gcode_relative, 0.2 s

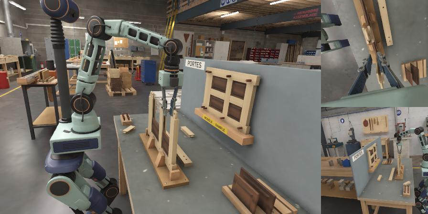R 406 -217 300, 0 6 -100, 100 0 0, 20. Base. Camera 122 -961 564, 30 91 -30, 95 -30 4

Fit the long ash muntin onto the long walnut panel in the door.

G91 G1 X10.9 Y4.6 Z34.3 A0.1 B0.2 C0.0 S56.5
